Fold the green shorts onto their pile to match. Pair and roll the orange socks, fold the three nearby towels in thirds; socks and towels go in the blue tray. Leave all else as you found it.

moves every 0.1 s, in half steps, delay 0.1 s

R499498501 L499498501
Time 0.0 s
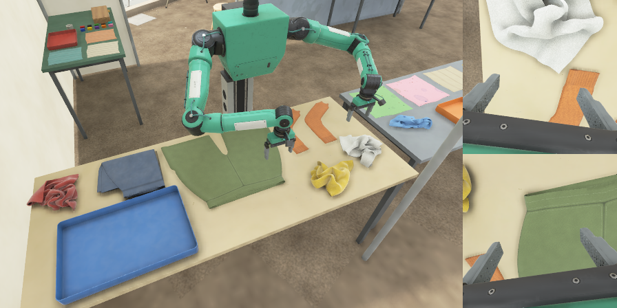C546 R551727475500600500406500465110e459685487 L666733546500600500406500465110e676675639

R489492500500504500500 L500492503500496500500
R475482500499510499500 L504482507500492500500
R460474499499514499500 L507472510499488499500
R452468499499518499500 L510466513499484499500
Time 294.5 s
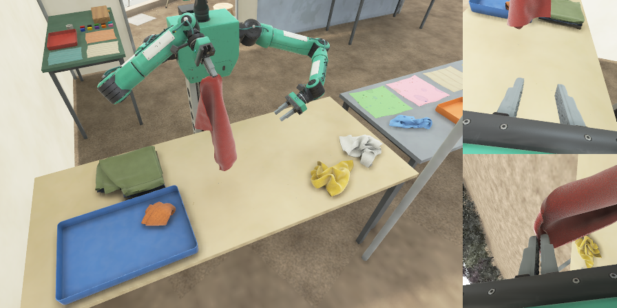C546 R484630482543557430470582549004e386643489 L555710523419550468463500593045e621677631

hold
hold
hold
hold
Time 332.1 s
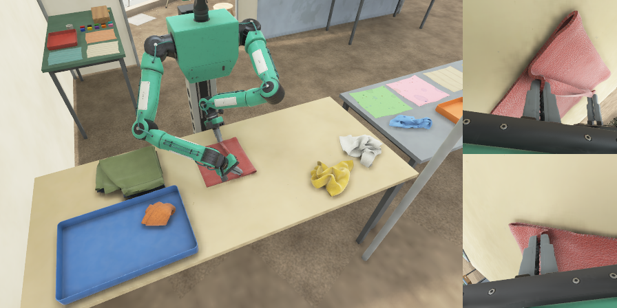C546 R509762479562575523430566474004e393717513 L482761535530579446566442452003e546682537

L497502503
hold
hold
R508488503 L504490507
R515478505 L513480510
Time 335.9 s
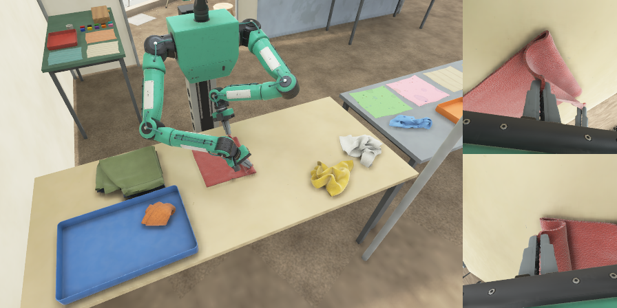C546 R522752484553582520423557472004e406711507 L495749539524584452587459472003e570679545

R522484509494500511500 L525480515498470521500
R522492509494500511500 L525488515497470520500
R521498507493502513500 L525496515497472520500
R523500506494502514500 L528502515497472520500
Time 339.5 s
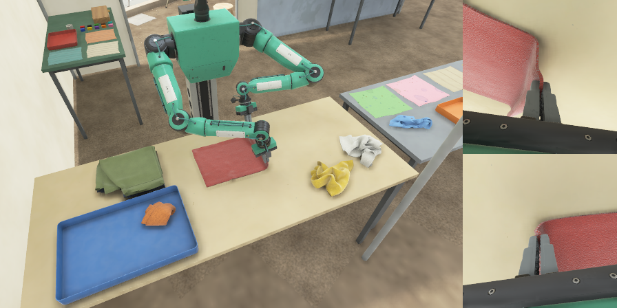C546 R538753490523597509409524466004e434702505 L519748548518589458587505549003e600689577

R466488485506502480500 L454492486509530483500
R469492488506502483500 L458496488507532485500
R470498490506500483500 L459498489506532486500
R473498490505500485500 L462502489506530486500
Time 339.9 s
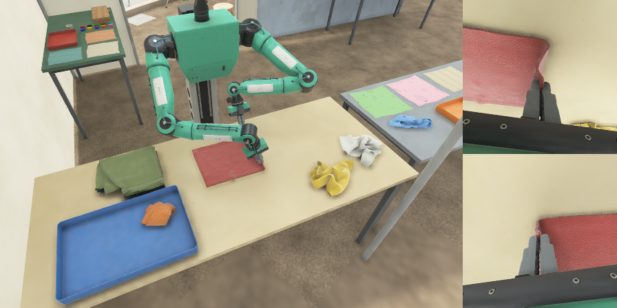C546 R533752488533593512412536468004e422705504 L511747545520589458595493531003e591687565

R473502490506500486500 L465504489506528486500
R475500488504500487500 L466504491503528486500
R475504491504500487500 L468506492503530486500
R476504490503502486500 L468508492503530483500
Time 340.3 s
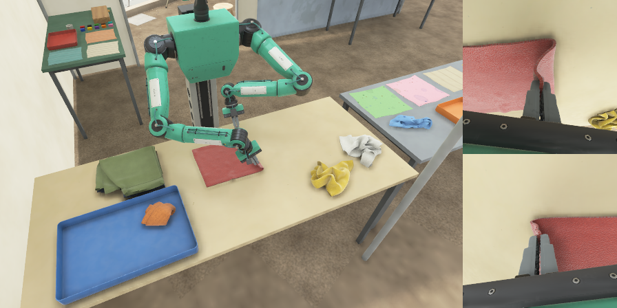C546 R527752486542589516416545469004e414708505 L504748543521587456598481510003e582685556

R478506491504502487500 L468510492503528483500
R478506491504500487500 L466512491503528483500
R478508491504500487500 L466514491503528480500
R479512493504500487500 L468518489503528480500
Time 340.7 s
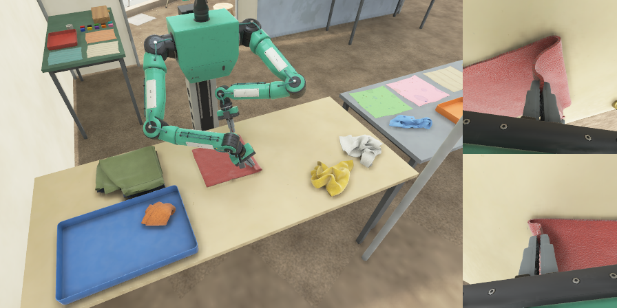C546 R522754484550585519420553471004e406712507 L498750540523585453594468489003e572684548

R479512493504500487500 L469520491503526480500
R480514494503500489500 L470522492503526480500
R483516494503500489500 L472524494503526480500
R483516494503502489500 L475524494505526482500
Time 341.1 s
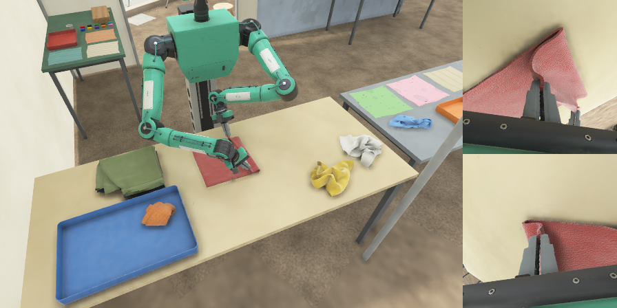C546 R518757482556580521425560472004e401715510 L492755538527582450584454470003e560683542

R485518495503502492500 L475526494505526482500
R487518496503500492500 L476526495505526482500
R490514496502500493500 L480522497503520486500
R493510498500500494500 L486516497502514490500
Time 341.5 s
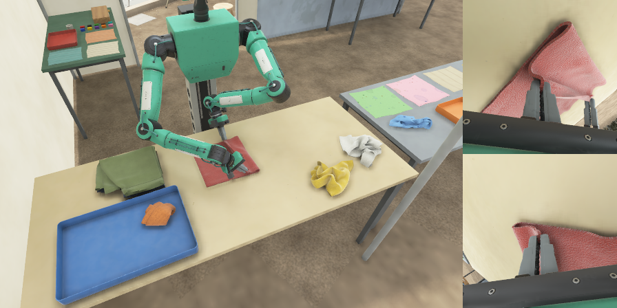C546 R514761481561576523429566474004e398717512 L487761536529579447569444455003e551682538

R497506500 L493508501501508496500
hold
hold
L497500503
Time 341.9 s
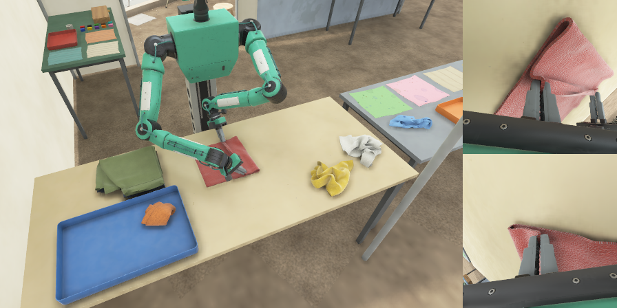C546 R514763481562575523430567474004e397718513 L486762536530579446565442451003e549682538

R499496501
R494496500 L489500500
R489496497501500499510 L480500497500500500510
R492496497501500499504 L483500497500500500505
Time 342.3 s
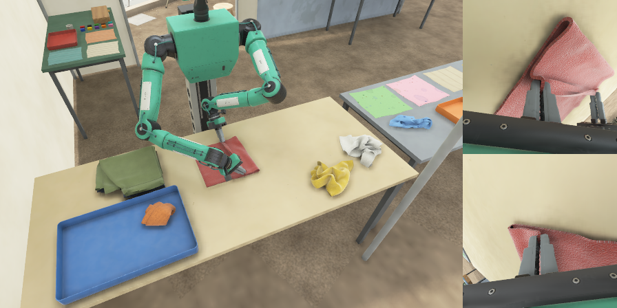C546 R512763480563574523430567474004e396718513 L484762535530579446565442451005e547682537

R496496499500500500514 L490500501500500503513
hold
R500498503 L501498501
L500498500
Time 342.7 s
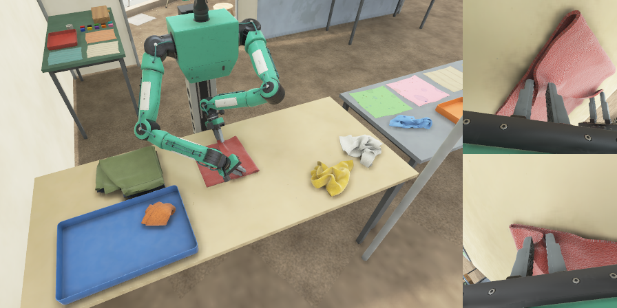C546 R511763480563574523430567474018e396718513 L483762535529579446565442451018e547683537

R499496501
R496496501 L497498503
R490496498 L493496504
R483496494 L487494507499498501500
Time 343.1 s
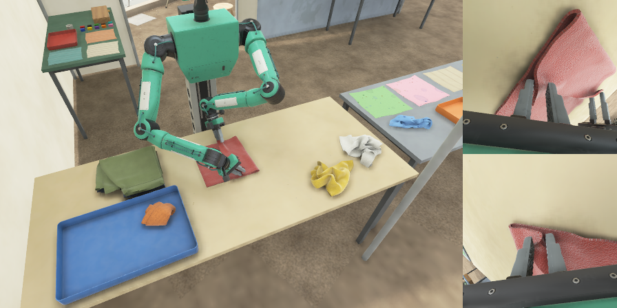C546 R510762480563574523430567474018e395718513 L482762535529579446565442451018e546683537

R475496491e482492495 L480492508499496501500
R468498489 L477492508497494503500
R465496489 L474492508497494503500
R468494489 L474490505497494506500
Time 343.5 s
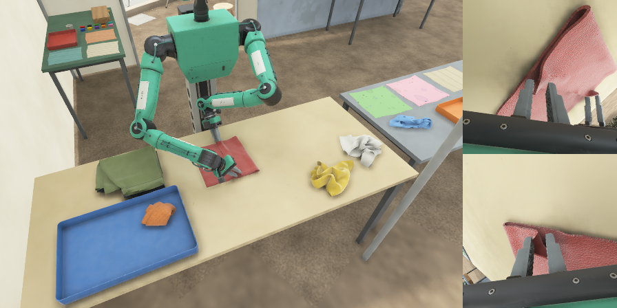C546 R504762477563574523430567474018e389716513 L477761536530579446568443454018e542685537

R469494491 L476490501497494506500
R472494491499500501500 L477490497498492507500
R473492492497500506505 L477488494500490511504
R473488492496500513500 L477486494501488516500
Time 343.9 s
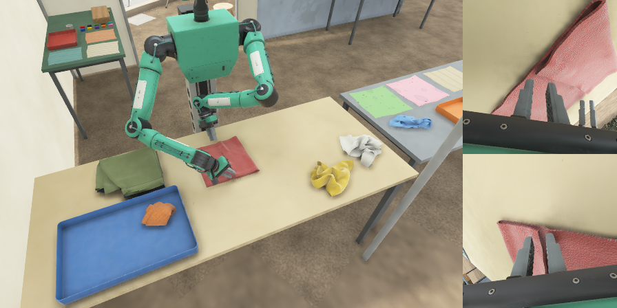C546 R496760475561576522428565473023e385715513 L471758535528580447575448460022e540687537

R473484492494500517500 L477484494505486520500
R473482492491500520500 L476484492508484523500
R473484492491500522509 L478484491509482524510
R473482492491500525500 L476486492511480523500
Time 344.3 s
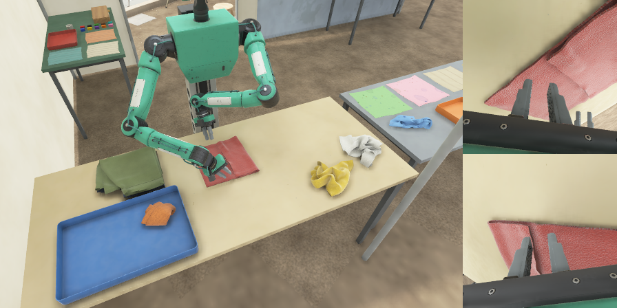C546 R491758473550585518421553471032e382710509 L467756533521587455586462466032e543689539

R472484494491500525500 L475488494512478524500
R473484492490500524500 L476490492514476523500
R475488494491500522500 L479492493514474520500
R475492494493500521500 L479494495512474519500
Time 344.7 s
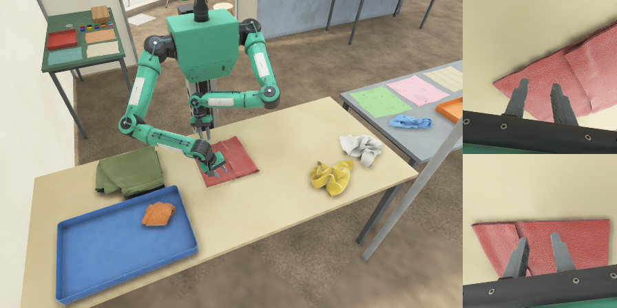C546 R484755471532594512412534468032e383705505 L461753531512594469597482482032e546693541

R475498494494500520500 L480498494512472516500
R475502494493500518500 L479504493514472514500
R475506494493500518500e506484489 L478508491514470514500
R476508492493500518500 L478510491514468514500
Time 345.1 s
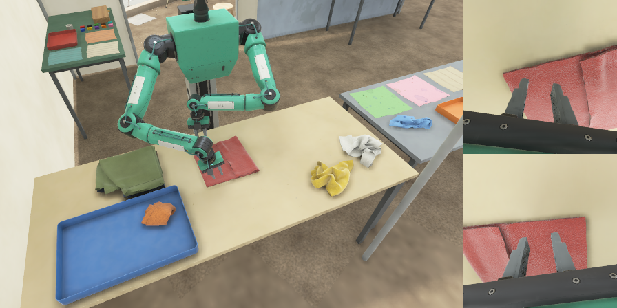C546 R479756469519598507408520466032e383701503 L456755529507598482600493502032e545699544

R476508492493500518500 L480510491515468513500
R477508494493500518500 L480512491515470510500
R477508494493500518500 L482514493514472509500
R480508497494500514500 L483512494513474507500
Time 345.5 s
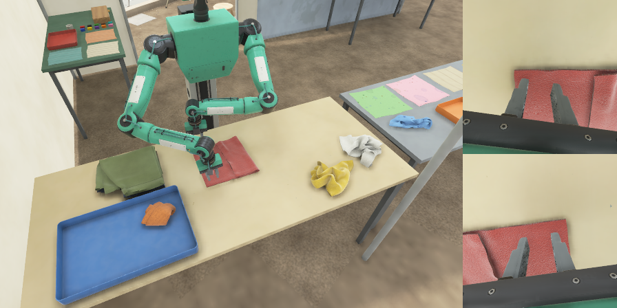C546 R473758467506600502406506466032e384699502 L452758527503600494597499524032e542704547

R483508497496500513500 L487510496511478506500
R490504498497500508500 L490506496507484504500
R494502500497500506500 L494504497506490503500
hold
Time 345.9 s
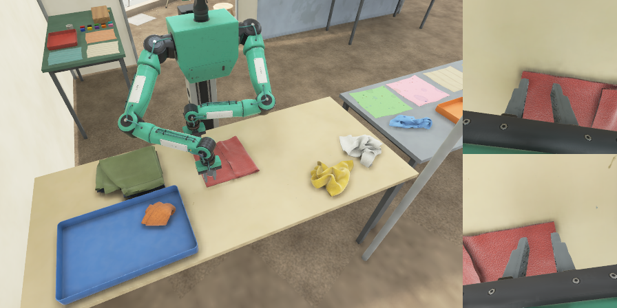C546 R471760466500600500406500466032e385699501 L450760526500600501594500535032e539707548

R500498503
hold
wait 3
R503498503
hold
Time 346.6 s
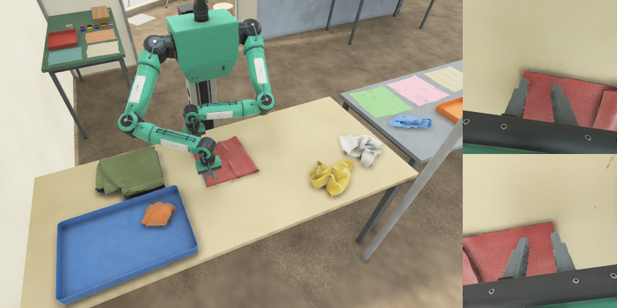C546 R471760467500600500406500466032e385699501 L450760526500600501594500534032e539707548

hold
hold
R501514499 L499516501
R503528497 L496532499
R503532497 L497532500
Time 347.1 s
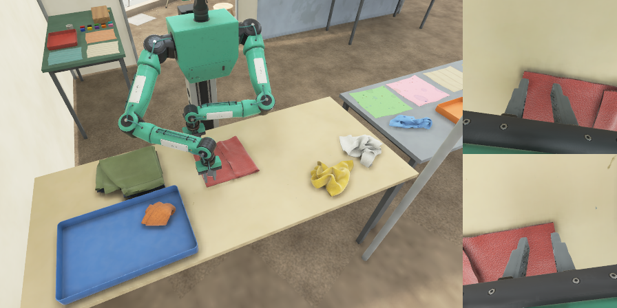C546 R471762466500600500406500466032e386700502 L449762526500600501594500534032e539708549

R501526499 L499528501
R501518501 L500520503
R500510503 L500512503
R500506503
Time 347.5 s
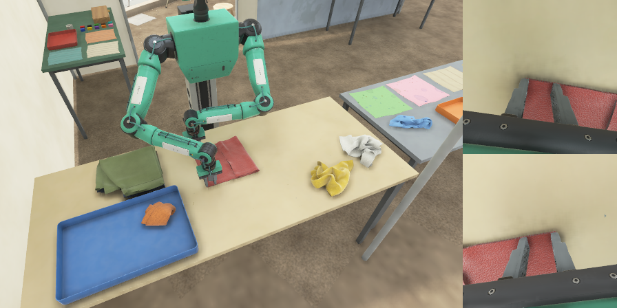C546 R472767465500600500406500466032e387702503 L449767525500600500594500534032e538710550

R501506504500500500492 L503506503500500500490
R504506504 L503506503500500500490
R504506504501500501490 L506506503500500500493
R504504504500500500494 L507506504
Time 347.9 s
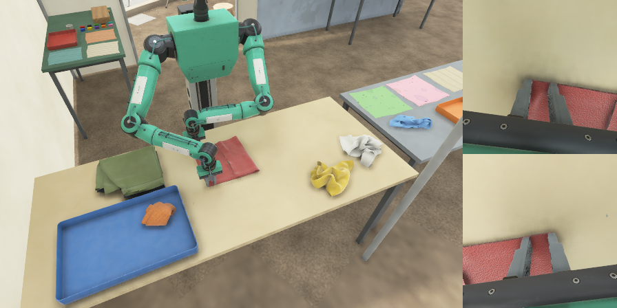C546 R472767466500600500406500466017e387702503 L449767526500600500594500534018e538710550

R506504506500500500495 L510506504500500500493
R508506506 L511506506
R508506506500500500493 L511506506500500500494
R508504506500500500494 L511506506501500501494
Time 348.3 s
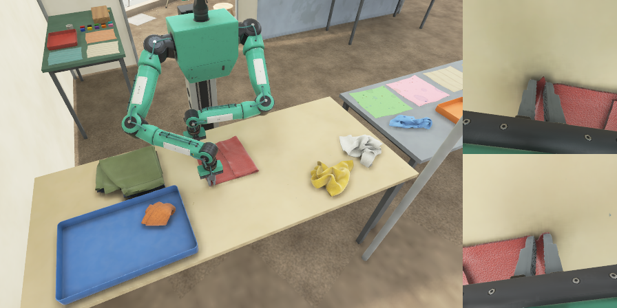C546 R473767466500600500406500466005e388702503 L450767526500600499594500534004e540710550

R507504504 L510506504
R507506504 L510506504501498499500
R507506504 L510506504
hold
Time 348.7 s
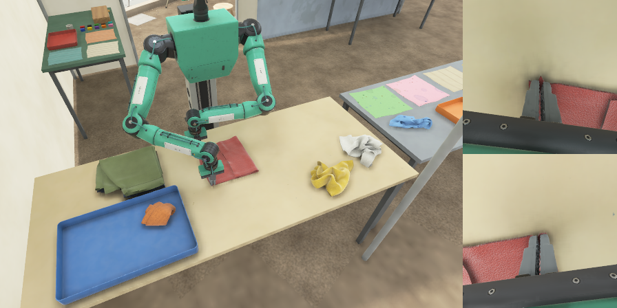C546 R474767467500600500406500466003e389702502 L451767526500600500594500535004e541710551

R504506504 L507506504
hold
hold
hold
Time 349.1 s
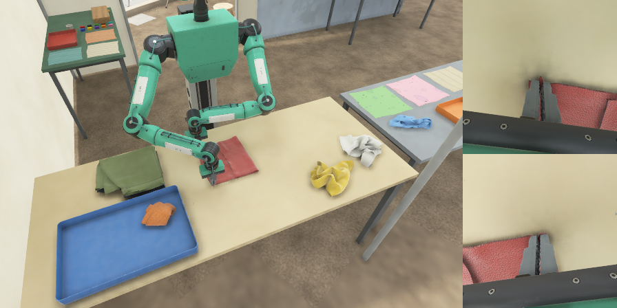C546 R475767467500600500406500466003e389702502 L452767526500600500594500535004e541710551

R508488506500500503500 L511488506500500503500
R515470507497500506500 L517470509499500504500
R525456509496500510500e529478484 L521454510497500508500
R527450513496500513500 L524450513497500511500
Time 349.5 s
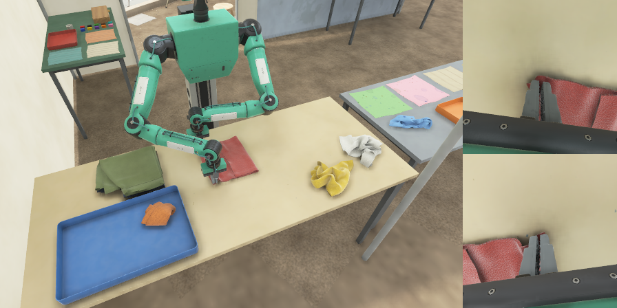C546 R479761468495600498406495466003e392700500 L455761528495600498594505535004e546709551

R531452515494500514500 L529456516494500514500
R534462515493500515500 L534464515494500517500
R536470515493500518500 L536470515494500520500
R539476515491500520500 L539476518494500520500
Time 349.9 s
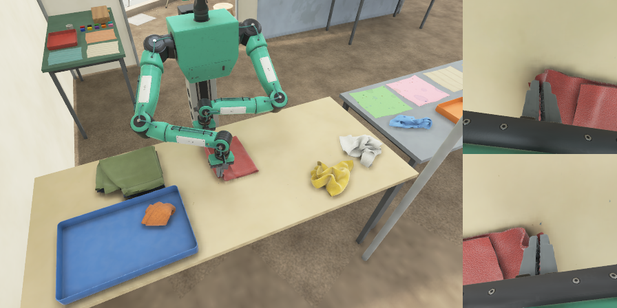C546 R486753471482598494408481466003e403697497 L463753530482598494592519534004e560708555

R542480518491500520500 L541482519493500518500
R543482519493500521500 L541484519491500520500
R543488519493500521500 L542490521493500521500
R543494519491500520500e581474500 L543496519493500521500
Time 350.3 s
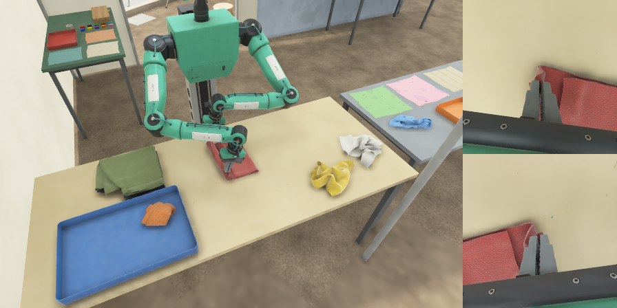C546 R494751474469595489411467468003e419694497 L471751533470595489589532533004e575709566

R543498519491500520500e581464500 L543500519493500521500
R542502518491500520500e586464506 L541502519493500521500
R542506518493500521500e587468516 L541504519493500521500
R539508518493498521500e589474523 L539508518491500520500
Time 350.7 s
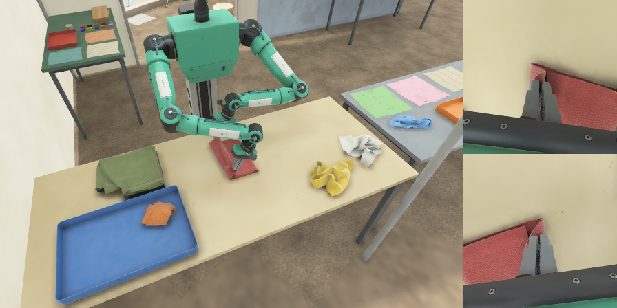C546 R503751477455588484418452470003e437687498 L480751537455588484583548530004e590709581

R538512516493498518500e586480528 L538516516491500520500
R536518515491500517500e584492538 L536520518493500518500
R535524516493500515500 L535526516494500517500
R536528518493500515500 L535530516494500517500
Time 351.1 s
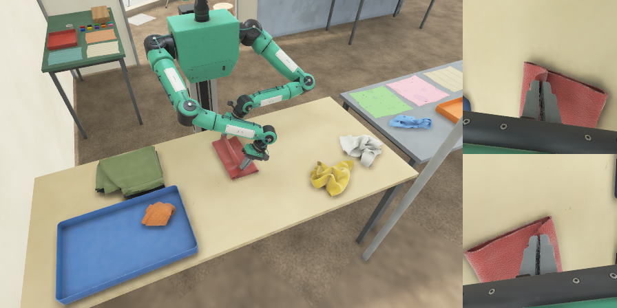C546 R513756481442579479426438473003e455685505 L490756540442579479574561527004e600708597

R534530515496500513500 L532530516495500515500
R528528512496498510500 L527528513497500511500
R513516507 L515516507
L503504503499500501500
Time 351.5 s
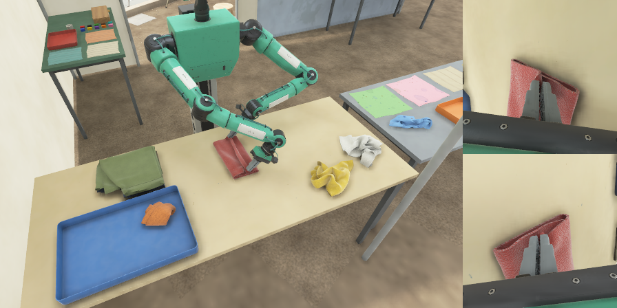C546 R518761483437574477430433474003e467688516 L495761542437574477570567526004e605706607

R496498499499500499500
hold
R500498503
hold
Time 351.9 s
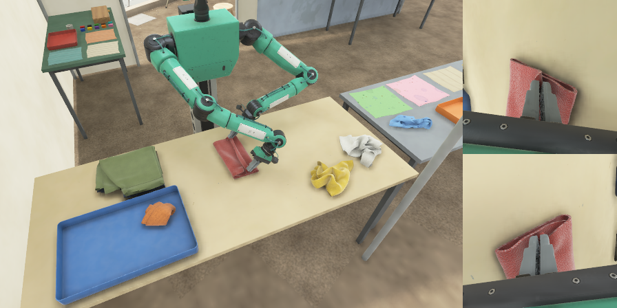C546 R518761483437574477430433474003e467688516 L495761542437574477570567526004e605705607

hold
R494498500 L496500501
L493500501
R494498500
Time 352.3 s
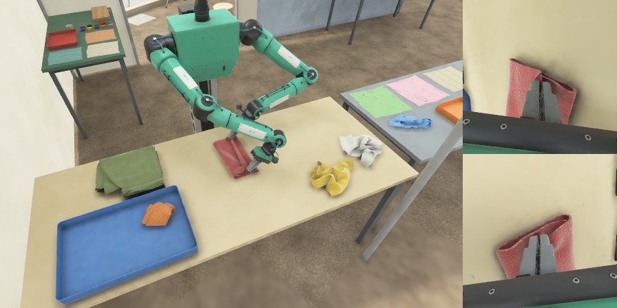C546 R518761483437574477430433474003e467688516 L495761542437574477570567526004e605706607

L496498501
hold
hold
R499498501500500500507 L497498503500500500506
hold
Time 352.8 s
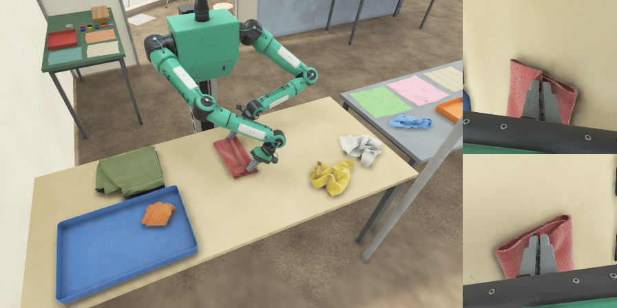C546 R518761482437574477430433474010e467688516 L494761542437574477570567526009e604706607

L499498501
L499498501500500500497
R497496503500500500497
hold
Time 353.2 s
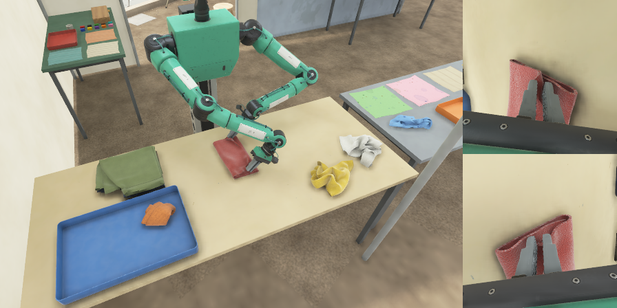C546 R518761483437574477430433474010e467688516 L495761542437574477570567526004e605706607

R496498501500500500505 L499498501500500500505
hold
hold
L497500500
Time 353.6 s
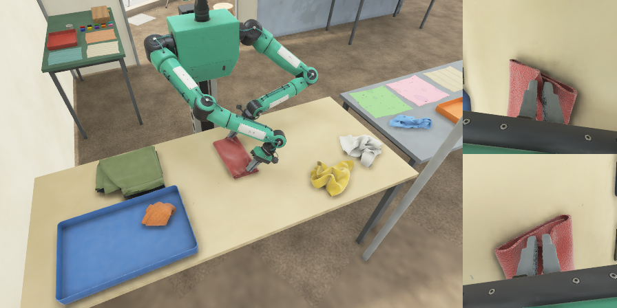C546 R518761483437574477430433474008e467688516 L495761543437574477570567526009e605706607

R499496501500500500510 L499498501500500500509
hold
R504496504500500497500 L506498503500500497500
R513496507502500493500 L515498507501500496500
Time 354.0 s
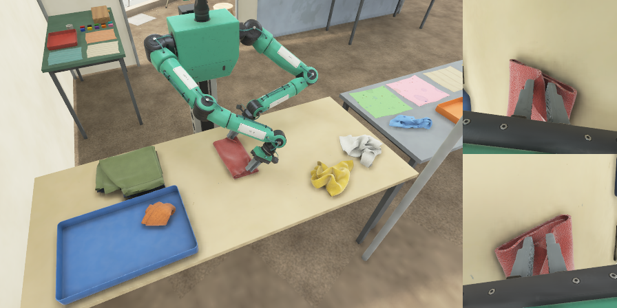C546 R519761483437575477430433474018e467688516 L495761543437575477570567526018e605705607

R524496513503500489500 L525496512503500494500
R535496516506500483500 L534496515503500492500
R539496518509500480500 L536496518503500489500
R535494516509500478500 L536496518504500487500
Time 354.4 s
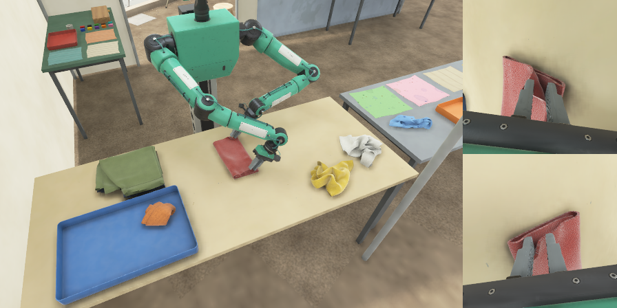C546 R526761486446582480423443472018e469688517 L503761545442579479574562527018e609701610

R527494513507500479500 L527494513504500487500
R515492507509498480500 L515494507506500486500
R506490506510494482507e474492473 L506490503509496486507
R500484503510490482500 L501486499512488483500
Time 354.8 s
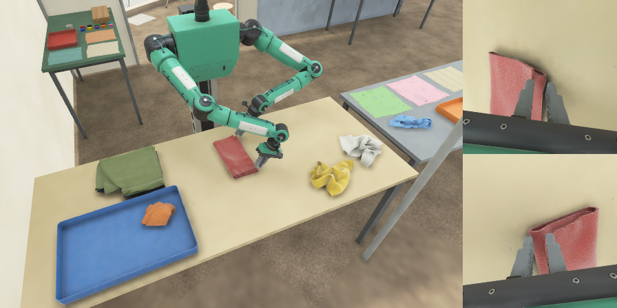C546 R531759487459590485416457467025e464687512 L507759547450585482579553531022e610699609

R497480506512484483508 L501482499516482482511
R496478507514478486500 L500480500517478483500
R496478507516474488508 L499478499517476483508
R496478507514470489500 L499478499520472483500
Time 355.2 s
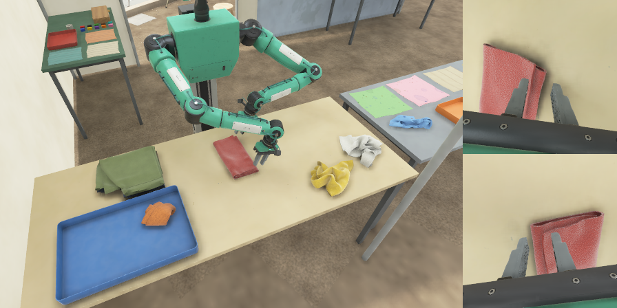C546 R531755488472595489419470450041e455685505 L508755546464592485578538549041e607700602

R494480506516470490504 L497480497520472486504
R494484506514470492500 L496484496517472489500
R491490505510472493500 L496490496513472490500
R491496505506474494500 L494496497509474492500
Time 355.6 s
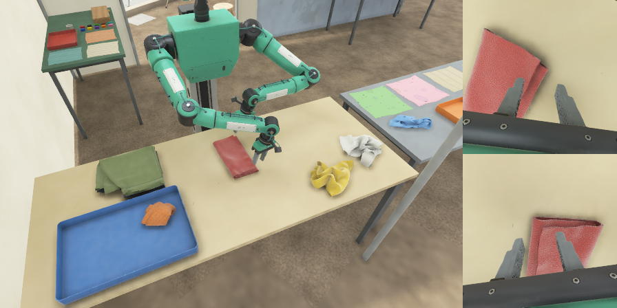C546 R530752489479598492429480433045e448685502 L508752546474596491570526567045e603702594

R490498501506472494500 L493500496507474493500
R487500501506470494500 L492502494507470493500
R486502500506468494500 L487502493506468492500
R483502500506468494500e476496487 L483502491506468492500
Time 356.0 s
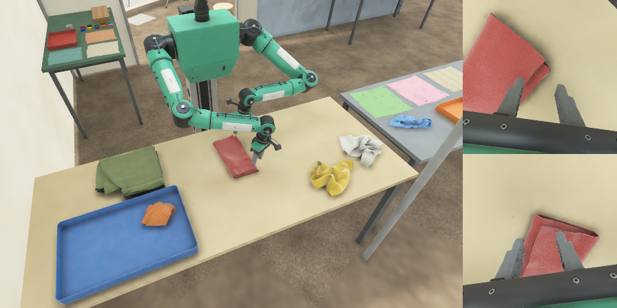C546 R528752489486599493447486416045e443685499 L506752544482598491552517583045e598705590

R480502500506466494500 L482502490507466493500
R479502495504464496500 L482502490507464493500
R477502497504464496500 L482502490504464493500
R479502498506464494500 L482502490506464494500
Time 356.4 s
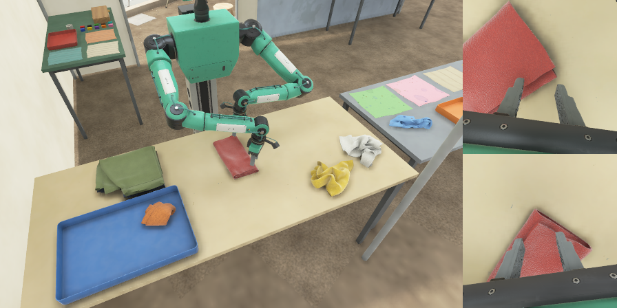C546 R524753489491599493471491405045e436684497 L502753542489599492529511595045e591710585

R477502497506464494500 L480504491506464494500
R477502497504464496500 L479504490506466494500
R477502497506466497500 L479502490506466494500
R477504497506468497500 L479502490506466494500
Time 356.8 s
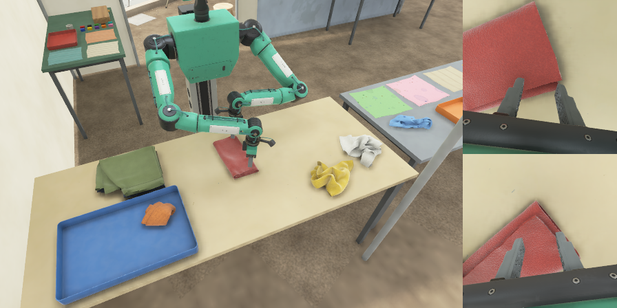C546 R519754488496600496497496400045e429684495 L498754539495600494503506600045e584715581

R479504498503468497500e479494493 L479504493504468496500
R479502498503470497500 L482504493506472497500
R482500498504474499500 L483502494506474497500
R483502497504476499500 L485502493503476497500
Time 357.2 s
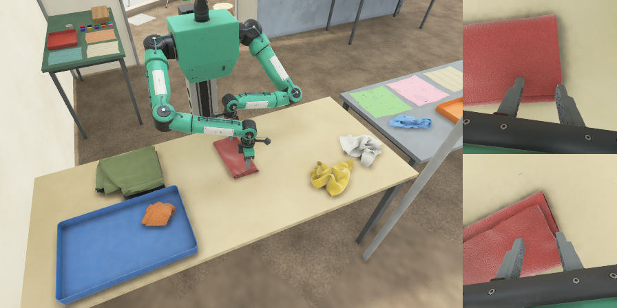C546 R515755487499600498518498402045e424683493 L495755537498600498483502599045e577718578

R486502497503480497500 L486502494503480497500e486498483
R489500500501484499500 L487502496503482497500e493488479
R490500501503488500500 L490500498501486499500e496490484
R493500501501492499500 L493498498500492500500
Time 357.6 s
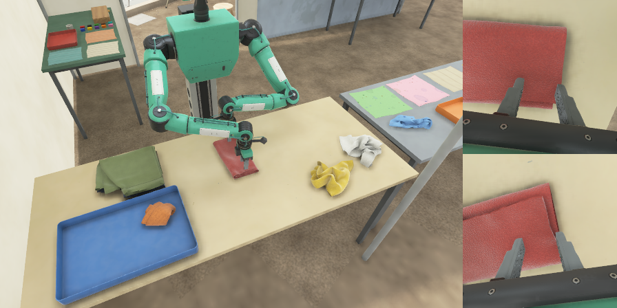C546 R513756487500600499531500405045e421683493 L492756536500600500468500595045e574718574

R496500501500496500500 L497498500500496500500
R499498501
hold
hold
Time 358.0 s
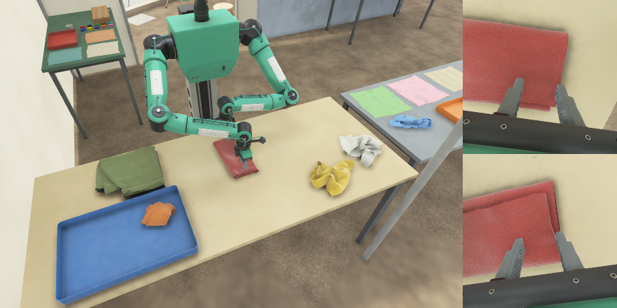C546 R512756487500600500534500406045e421683493 L491756536500600500466500594045e574718574

hold
hold
hold
L501500501
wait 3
R496514504 L497514503
